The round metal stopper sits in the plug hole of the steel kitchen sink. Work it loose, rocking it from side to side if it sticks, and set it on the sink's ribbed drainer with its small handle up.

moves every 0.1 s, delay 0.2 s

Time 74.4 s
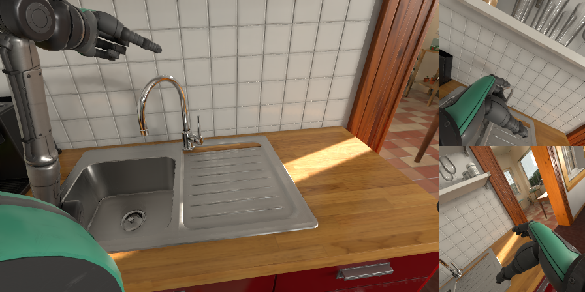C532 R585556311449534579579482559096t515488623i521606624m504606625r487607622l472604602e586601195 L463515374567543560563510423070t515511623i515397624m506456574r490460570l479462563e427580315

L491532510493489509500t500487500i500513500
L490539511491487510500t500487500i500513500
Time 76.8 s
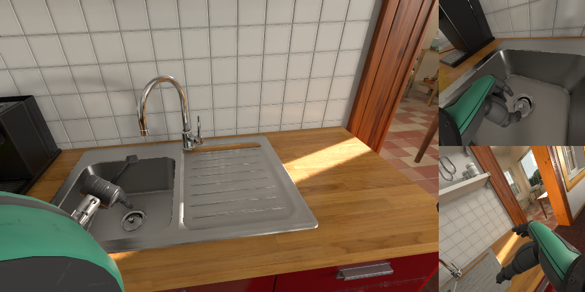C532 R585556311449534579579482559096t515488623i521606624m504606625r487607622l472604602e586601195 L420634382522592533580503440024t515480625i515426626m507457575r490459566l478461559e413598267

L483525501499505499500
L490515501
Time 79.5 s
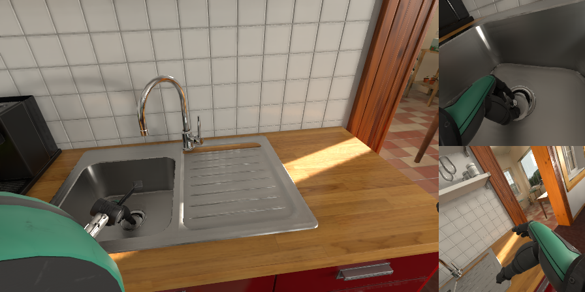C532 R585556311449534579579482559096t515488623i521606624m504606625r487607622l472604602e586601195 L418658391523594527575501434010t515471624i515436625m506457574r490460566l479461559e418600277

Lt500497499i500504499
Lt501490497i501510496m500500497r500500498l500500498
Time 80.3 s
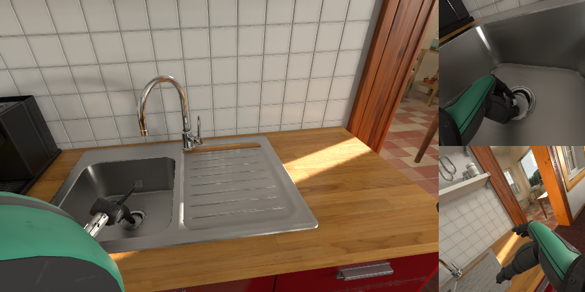C532 R585556311449534579579482559096t515488623i521606624m504606625r487607622l472604602e586601195 L418657391523594527575501434006t515469624i516439625m506456570r490460562l479460556e417599276

L500491500
Lt502483495m500500497r500499497l500500498
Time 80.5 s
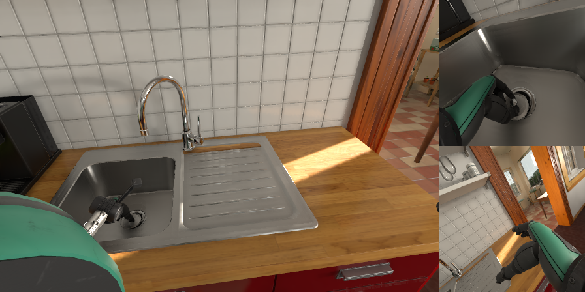C532 R585556311449534579579482559096t515488623i521606624m504606625r487607622l472604602e586601195 L418653391523594527575501434006t515469624i516439625m506456569r490460561l479460555e417599276

L500499500
Lm500500497r500499498l500500498
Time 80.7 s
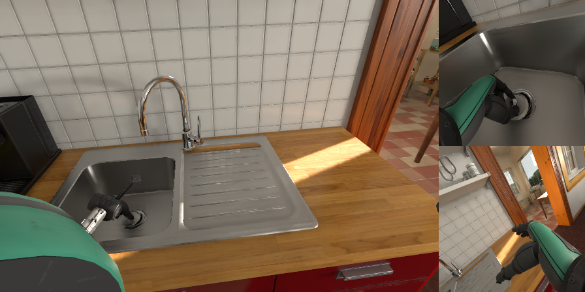C532 R585556311449534579579482559096t515488623i521606624m504606625r487607622l472604602e586601195 L418652391523594527575501434006t515469624i516439625m506456567r490460560l479460554e417599276

hold
Lm500499498r499499498l500499499
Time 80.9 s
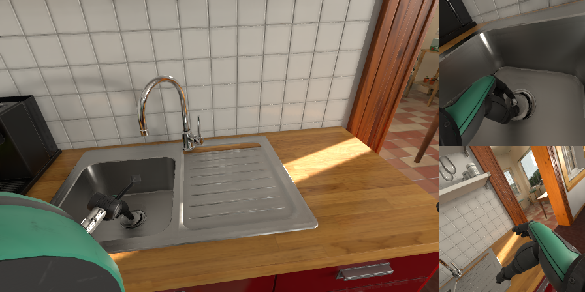C532 R585556311449534579579482559096t515488623i521606624m504606625r487607622l472604602e586601195 L418652391523594527575501434006t515469624i516439625m506456565r490459558l479460553e417599276

L500492500e495496500
L500479500e491494499
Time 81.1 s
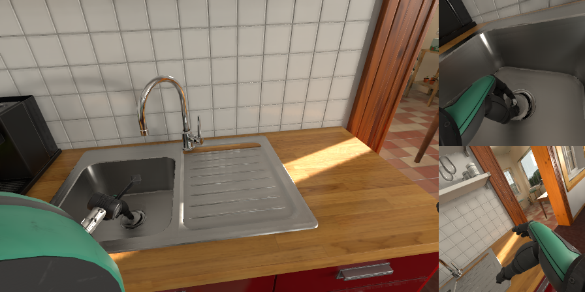C532 R585556311449534579579482559096t515488623i521606624m504606625r487607622l472604602e586601195 L418652391523594527575501434006t515469624i516439625m506456564r491459557l479460552e417599276

L501464499t503483494r500498499l500499499e489492498
L503454496e489492497
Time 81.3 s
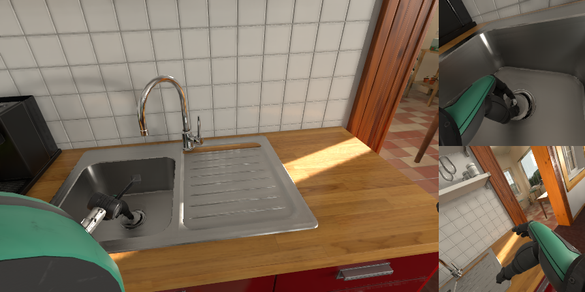C532 R585556311449534579579482559096t515488623i521606624m504606625r487607622l472604602e586601195 L418650391523594527575501434006t515469624i516439625m506455563r490458556l478459551e415598276

L507448493500501500500e489491496
L512447489500504499500e489491495
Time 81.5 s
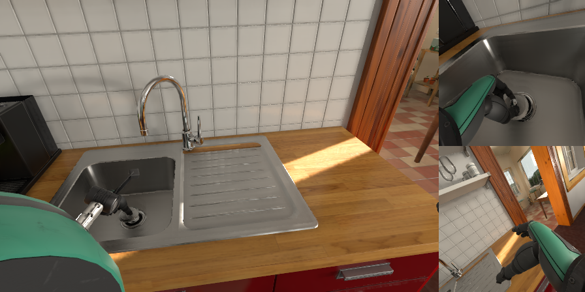C532 R585556311449534579579482559096t515488623i521606624m504606625r487607622l472604602e586601195 L419642390523594527575501434006t516469624i516439625m506455563r490458556l478458551e413596275

L518450487500506499500e490492496
L526455486499507500500e492494499
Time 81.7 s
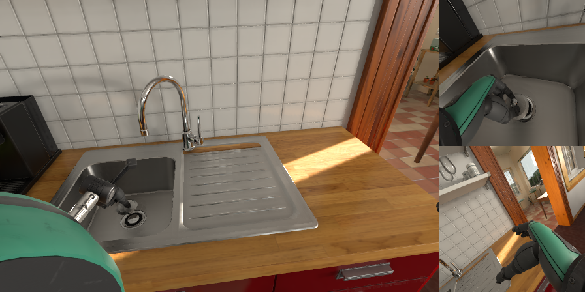C532 R585556311449534579579482559096t515488623i521606624m504606625r487607622l472604602e586601195 L420632389523593527574501433006t516469624i516439625m506455563r490457556l478458551e411594274

L534461487499507500500e496496503
L541467488500507500500e499497507
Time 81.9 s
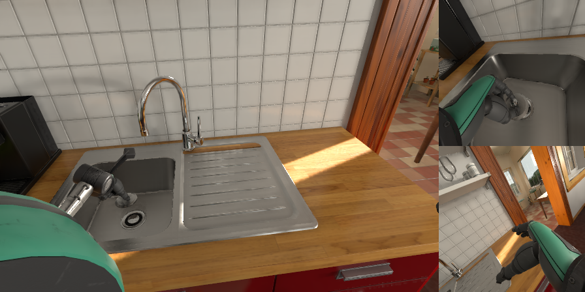C532 R585556311449534579579482559096t515488623i521606624m504606625r487607622l472604602e586601195 L424622386525593526571501430006t516469624i516439625m506455563r490457556l478458550e409593274

L547474490500506500500e501498511
L551481491500506500500e503499516
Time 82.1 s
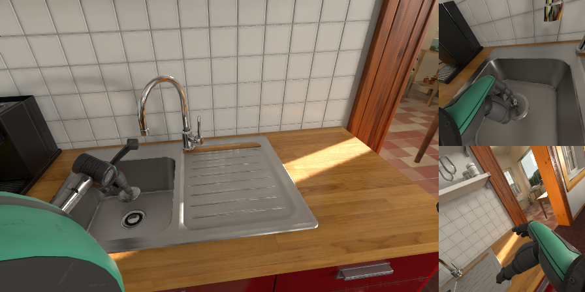C532 R585556311449534579579482559096t515488623i521606624m504606625r487607622l472604602e586601195 L431615383525594525568501427006t516469624i516439625m506455563r490457556l478458550e409592275

L553486494499506499500e505499521
L554491496499506499500e508499524
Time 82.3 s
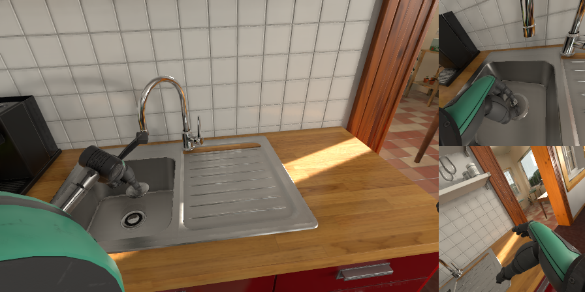C532 R585556311449534579579482559096t515488623i521606624m504606625r487607622l472604602e586601195 L441610381526594524565501424006t516469624i516439625m506455563r490457556l478458550e409592278

L554495498500506500500e510498526
L555498499500506500500
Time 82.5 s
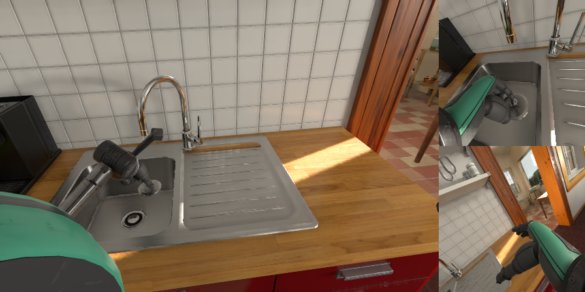C532 R585556311449534579579482559096t515488623i521606624m504606625r487607622l472604602e586601195 L452607380527594522562500422006t516469624i516439625m506455563r490457556l478458550e410592282

L554502500500505500500
L554507502500505499500
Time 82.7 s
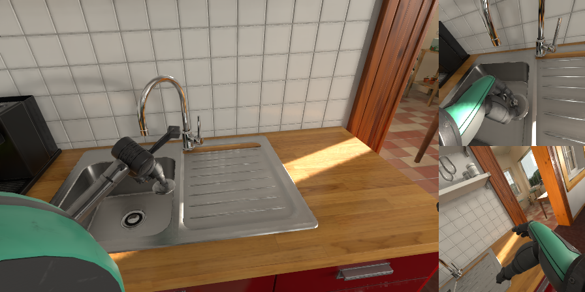C532 R585556311449534579579482559096t515488623i521606624m504606625r487607622l472604602e586601195 L463607379528594521559501419006t516469624i516439625m506455563r490457556l478458550e413592288

L550512502500506499500
L544516503500505499500
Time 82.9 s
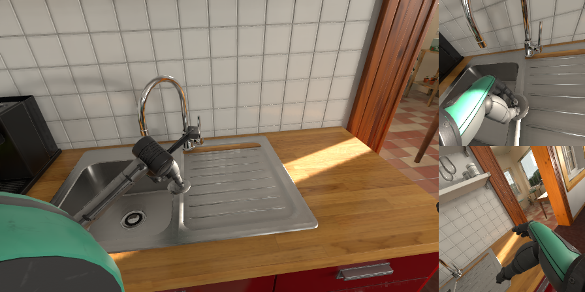C532 R585556311449534579579482559096t515488623i521606624m504606625r487607622l472604602e586601195 L474607379528594520556501417006t516469624i516439625m506455563r490457556l478458550e417592293

L533519502500504500500
L520518501
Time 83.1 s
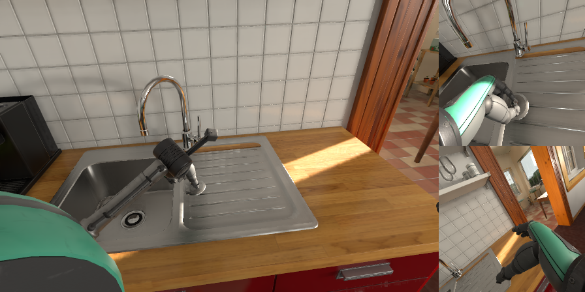C532 R585556311449534579579482559096t515488623i521606624m504606625r487607622l472604602e586601195 L484610380530594519553501415006t516469624i516439625m506455563r490457556l478458550e422593297

L509514500e503502500
hold
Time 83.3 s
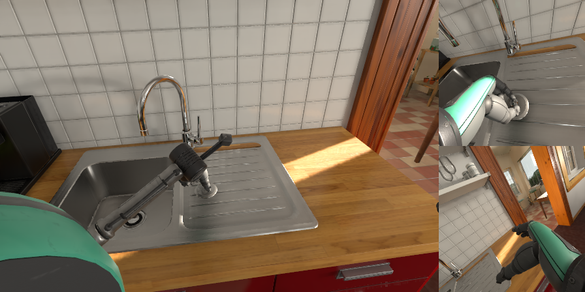C532 R585556311449534579579482559096t515488623i521606624m504606625r487607622l472604602e586601195 L490614380530594518551501414006t516469624i516439625m506455563r490457556l478458550e424595298

hold
hold
